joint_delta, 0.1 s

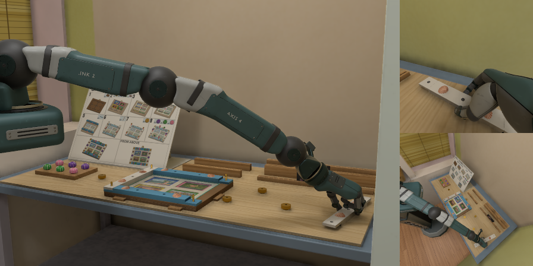R joints 36 94 30 9 47, 742 -451 823, 51 17 -85, 32 -95 0, 18, tips 16 23 124, 15 68 125, 7 43 71. Torso joints 730. Base. Camera -268 -1136 1259, 60 78 -19, 79 -61 -1

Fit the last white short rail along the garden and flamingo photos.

R500501498500500485t500506499i500495499m500500496 B500500500
